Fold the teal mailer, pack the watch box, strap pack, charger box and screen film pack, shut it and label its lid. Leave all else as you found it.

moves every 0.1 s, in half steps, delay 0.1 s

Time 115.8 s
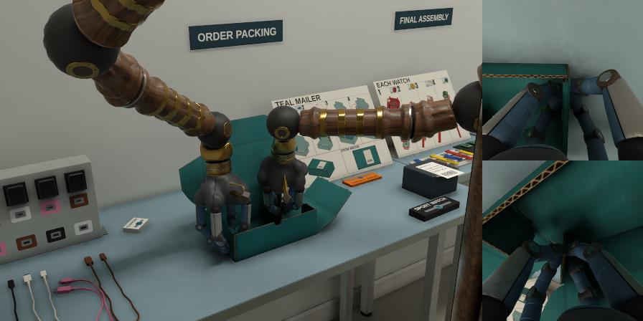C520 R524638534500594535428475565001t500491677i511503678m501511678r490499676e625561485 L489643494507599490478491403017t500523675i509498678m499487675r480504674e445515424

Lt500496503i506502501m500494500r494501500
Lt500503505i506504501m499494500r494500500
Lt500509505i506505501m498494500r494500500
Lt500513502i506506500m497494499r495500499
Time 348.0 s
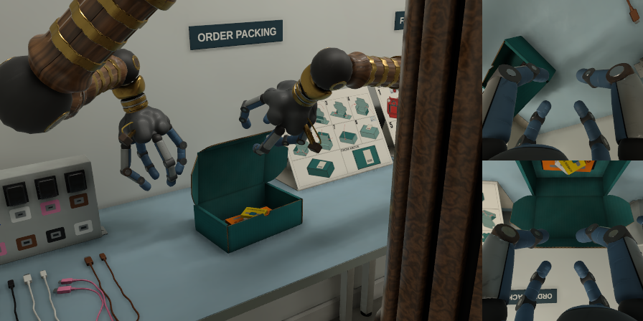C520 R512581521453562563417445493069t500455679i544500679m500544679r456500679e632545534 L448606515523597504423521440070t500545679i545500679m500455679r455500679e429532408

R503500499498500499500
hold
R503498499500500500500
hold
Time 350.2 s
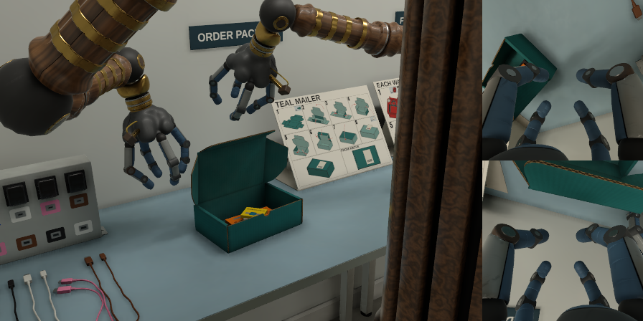C520 R495570553462583541407467481069t500455679i544500679m500544679r456500679e622531548 L450605516521597506423521440070t500545679i545500679m500455679r455500679e430532407

R558536578471466475500 L508498502
R562546566471466477500 L509500500
R565552557472464480500 L508500502
R564562542473466483500 L508500502502502501500
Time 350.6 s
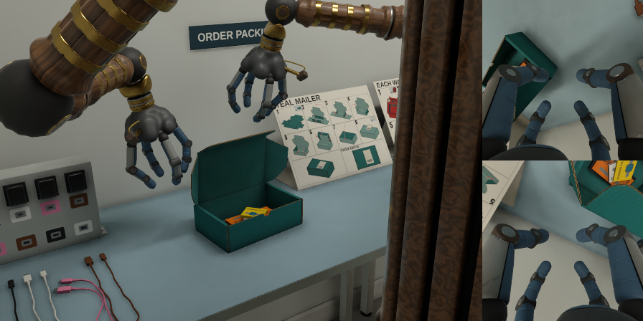C520 R507579570473595514409480463069t500455679i544500679m500544679r456500679e630520554 L452605517521598507423521440070t500545679i545500679m500455679r455500679e430533407

R562570528474470485500 L506498501
R553576507476474489500 L507500499502500501500
R543574492483480493500e495512493 L506500501
R528566474491488495500 L508500502
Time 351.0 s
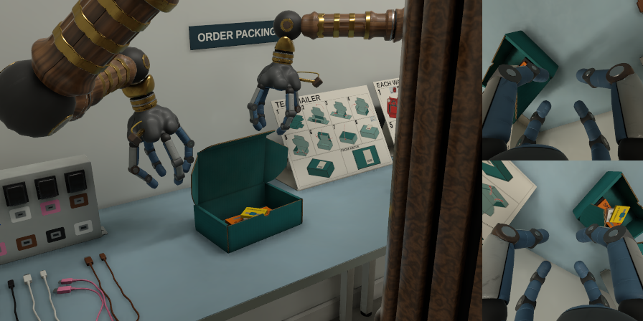C520 R520594576483598489418480446069t500455679i544500679m500544679r456500679e633520554 L453606517520598508422521441070t500545679i545500679m500455679r455500679e431533407

R513552468497494498500 L506498501501500503500
R505530475 L505500498
hold
R501498498
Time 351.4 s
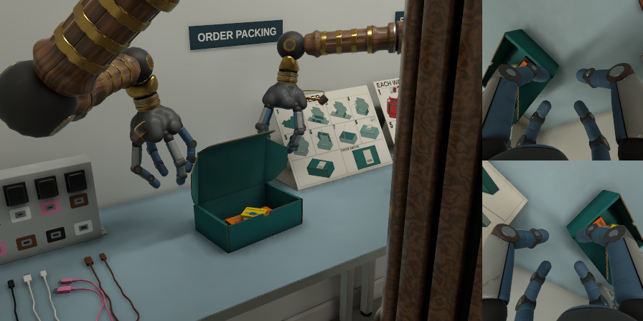C520 R524606570486598484421479442069t500455679i544500679m500544679r456500679e634524551 L454606518519598508422520441070t500545679i545500679m500455679r455500679e431533408

hold
R499500497 L503498502
R483500486499500497500 L520498513499500497500
R467500473497500496500 L537498525497500496500
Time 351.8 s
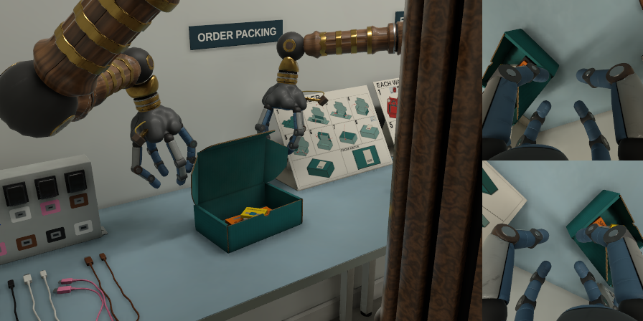C520 R524606570486598484421479442069t500455679i544500679m500544679r456500679e634524551 L454606519519598508422521441070t500545679i545500679m500455679r455500679e431533408

R462498470 L540500527
R467498473498502499500 L537500525
R472498476 L532498520500500500500
R477500476502500501500 L529498514
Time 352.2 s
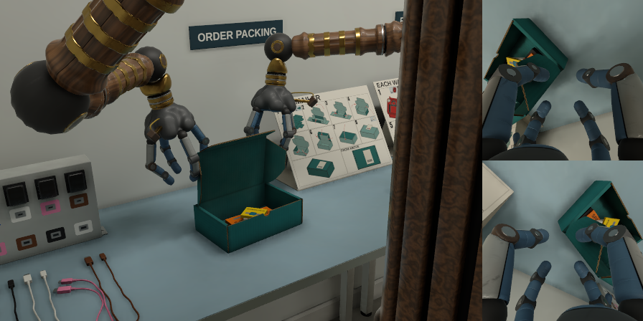C520 R516606564488598482420480443069t500455679i544499679m500544679r456500679e626525552 L462606525521598507422521441070t500545679i545501679m500455679r455500679e433534415

R490500476504500505500i501502500e498502499 L524498502504500505500i500498500
R504500477510500508500 L520500488510500508500
R516502475518500512500 L523502476518500512500i500496500
R522504469524500518500i501504500 L524504470525498516500i501495500e510524432
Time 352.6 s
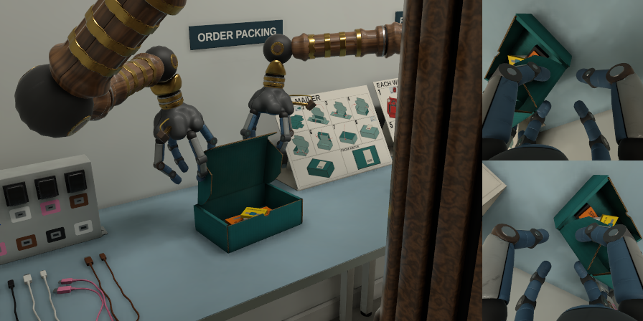C520 R514606560484598488421480442069t500455679i544498679m500544679r456500679e627525551 L466606525517598511421520442070t500545679i544503678m500455679r455500679e434536415

R529508464532500525500 L527508464533498523500e515528415
R530512462537500528500i501504500 L529512461539500529500i501495501
R528516463538502530500 L529514461541500530500i502495501
R526518466538502530500i502503500 L527518464539500529500
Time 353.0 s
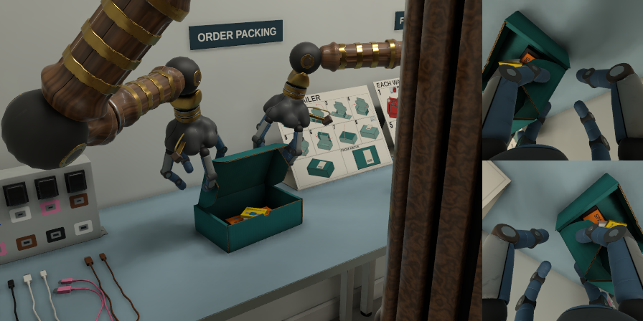C520 R519608554467594511425481437069t500455679i543500678m500544679r456500679e644533542 L471608518499594535417519447070t500545679i543501678m500455679r455500679e438542397

R526522466539500529500 L524522465539500529500i503496501
R525526468537500528500 L523526467538498526500
R523528471536500527500i503503501 L521528470538498526500i504498501
R521530475537500525500i503502501m501500500 L519528474537500525500
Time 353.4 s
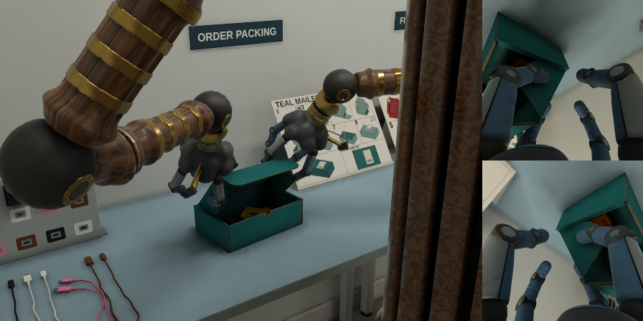C520 R524612548448578535429483432070t500455679i544501678m499545679r456500679e662542525 L475613512481578560414516452070t500545679i543498678m500455679r455500679e446547376

R514522483525500516500 L515518481523502517500i504499501
L509508491
L503504499502500501500
Ri501500501m502500500 L500502500i502499501
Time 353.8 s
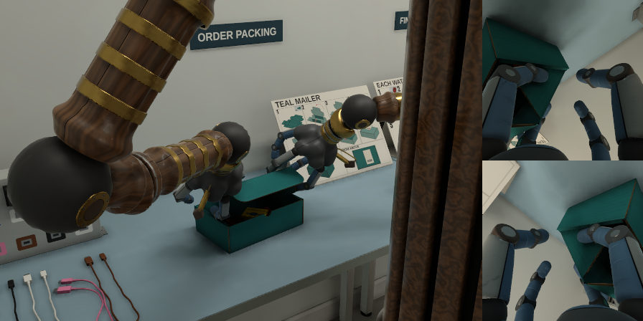C520 R526615546441566546430486430070t500455679i545502679m499545679r456500679e670548510 L477615509474567570412514454070t500545679i545499679m499455679r455500679e453550367

Li502499501m501500500
hold
R506490506498500499500i500499500 Li501499501
R511480517495498497500m502500500
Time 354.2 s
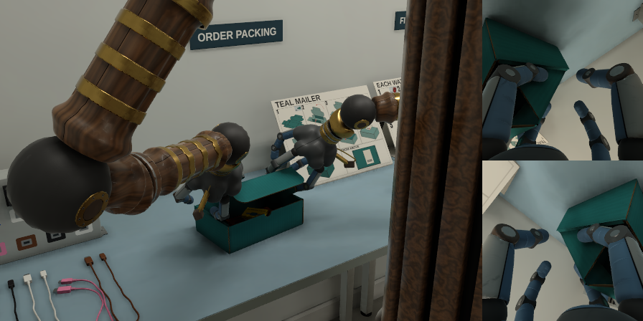C520 R526615546441567545430486430070t500455679i546501680m499545679r456500679e670548511 L477616509474567570412514454070t500545679i546499679m500455679r455500679e453550366

R528476532489502496500i499499500 Li500499500
R550478542484512496500m499500500 Li499500500
R572480535477520496500 Lm501501500
R587482516471528495500e550466496
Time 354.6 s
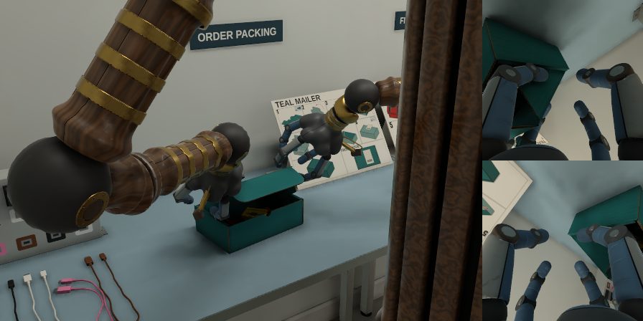C520 R536611554446574541425480437070t500455679i545500679m500545679r456500679e676539517 L476616509474567570412514454070t500545679i546500680m499455679r455500679e453550366

R573476476467534493500e530494478 Li500500499
R538468432464538491500
R493468409465542490500 Li500499499m502500500
R460470407467546486500
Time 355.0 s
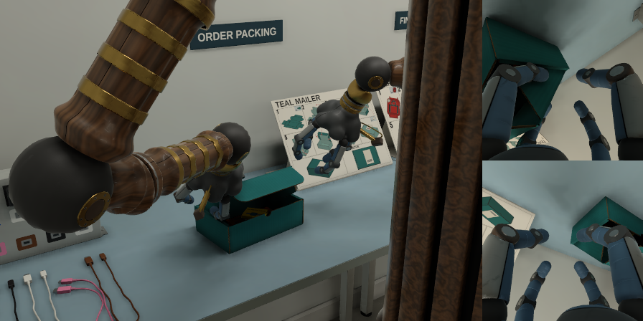C520 R547606546459585534412472463070t500455679i545500679m500545679r456500679e680540513 L477615509474567570412514454069t500545679i545500679m499456679r455500679e453550366

R443476413471542486500e372594459 Li499499500
R437482424477538487500e365588450
R432486433482534488500e361578446 Lm502500500
R429490438485530490500e359566440
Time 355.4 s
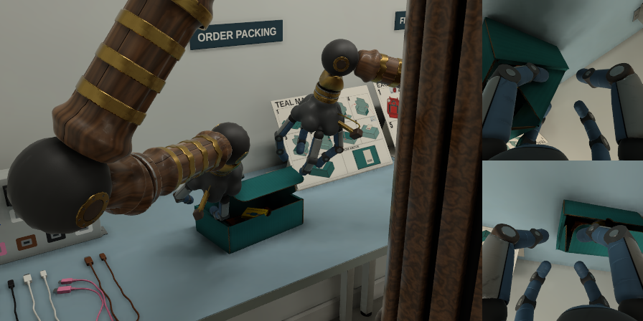C520 R535602528476594526403476496070t500455679i545500679m500545679r456500679e657557504 L476616509474567570412514454070t500545679i545500679m499456679r455500679e453550366

R428498444489524491500e372552434
R432508453e396538440 Lm503500500
R443512466498504499500e429522454
R470506483e465510476
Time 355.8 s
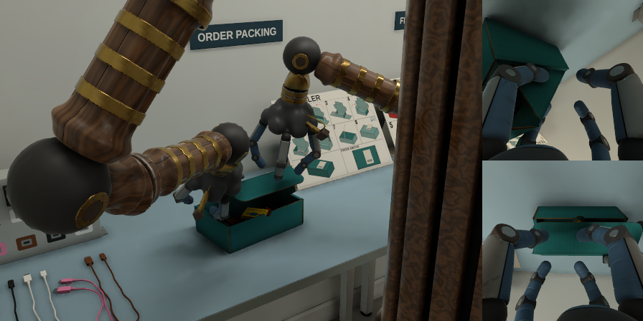C520 R521602517484596521402482511070t500455679i545500679m500545679r456500679e631569491 L476616509474567570412514454070t500545679i545500679m499455679r455500679e453550366

R494500494
Li500501500
R504498500502500501500
hold
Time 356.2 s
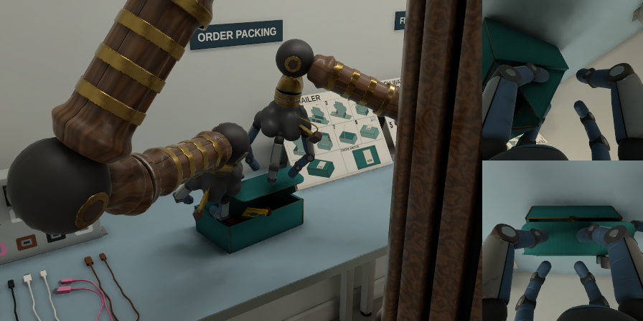C520 R518603516484596521402481512070t500455679i545500679m500545679r456500679e627570488 L476615509474567570412514454070t500545679i545500679m500455679r455500679e453550366

R501500498
hold
hold
R501502503497500498500
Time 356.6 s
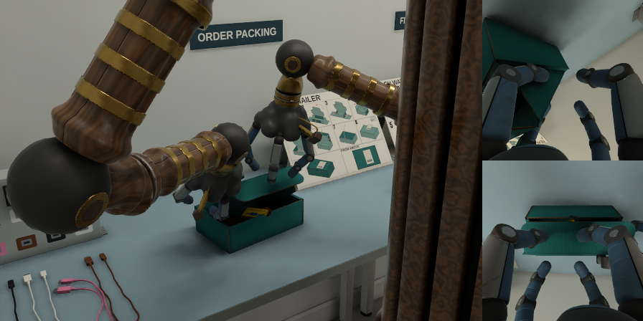C520 R518603516484596522402481511070t500455679i545500679m500545679r456500679e627570488 L476615509474567570412514454070t500545679i545500679m500455679r455500679e453550366

R496510507492500493500
R493516508489500491500 Lm503501499
R495518509489500491500
R499512506491500495500e476504486 L497490498498500499500
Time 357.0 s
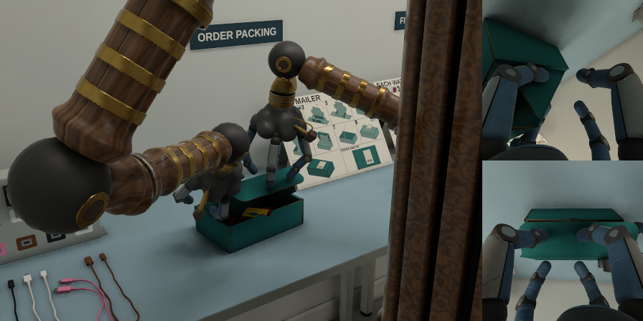C520 R517605518489598515402487512070t500455679i545500679m500545679r456500679e621571485 L476616509474567570412514454070t500545679i545500679m500455679r455500679e453550366

L488476498493498496500
Ri499500500 L475476509483494493500m501501500e480494528
Ri500500499 L465486526475492491500m498500501e482502557
L461496542469492490500e499518575
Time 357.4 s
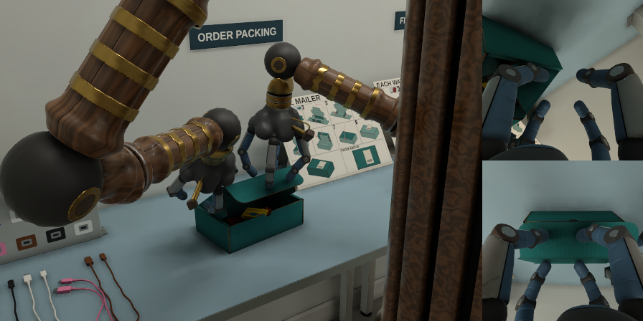C520 R517606518490599512401489513070t500455679i545500679m500545679r456500679e618572483 L472612510475573563414514450069t500545679i545500679m503456678r455500679e451548369

L460498547466492490500e507524591
L460498547464492491500m499500500e503518602
L465498542464492491500e495506607
L473500536465494490500
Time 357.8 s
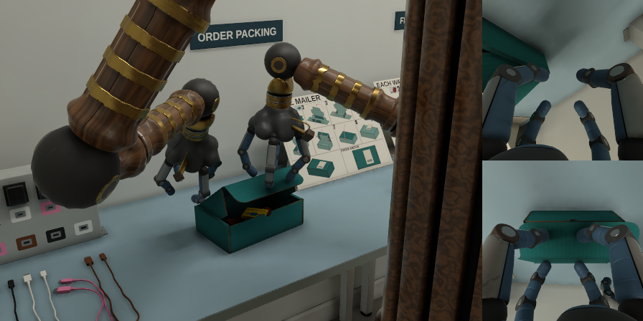C520 R517607518490599512401489513070t500455679i545500678m500545679r456500679e618571483 L462613520479590537419505442070t500545679i545500679m500455679r455500679e450552393

Ri499500501 L477502533466494488500e497494604
L485522524462496481500e503492602
L498548512457498474500
L504560505467500477500
